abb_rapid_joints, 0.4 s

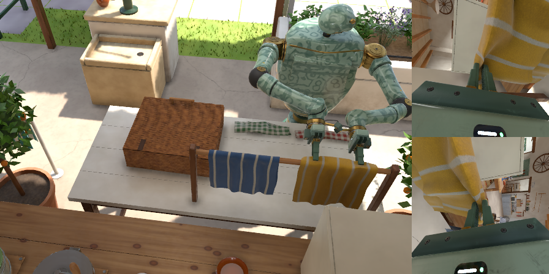R joints 106 16 -97 78 -164 73 149, 715 -62 350, 91 1 -41, 41 -2 91, 10. L joints 81 24 -70 88 26 -76 2, 712 108 345, 98 -1 -18, -18 -1 -98, 9. Torso joints 360. Base. Camera 1700 -347 1474, -68 -10 -73, -14 99 0
T_ROB_R: MoveAbsJ [105.6,16.2,-96.6,77.6,-164.0,73.3,149.5], vmax, fine, tool0;
T_ROB_R: g_MoveTo 10.3;
T_ROB_L: MoveAbsJ [81.3,23.7,-70.3,88.5,25.6,-75.8,2.2], vmax, fine, tool0;
T_ROB_L: g_MoveTo 8.5;
Set_torso [359.7];
Set_base [0.0,0.0,0.0];

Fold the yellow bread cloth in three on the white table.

T_ROB_R: MoveAbsJ [105.6,16.1,-96.6,77.5,-163.9,73.3,149.3], vmax, fine, tool0;
T_ROB_R: g_MoveTo 7.9;
T_ROB_L: MoveAbsJ [81.3,23.6,-70.4,87.8,25.1,-75.1,2.2], vmax, fine, tool0;
T_ROB_L: g_MoveTo 5.5;
Set_base [0.1,0.0,0.0];
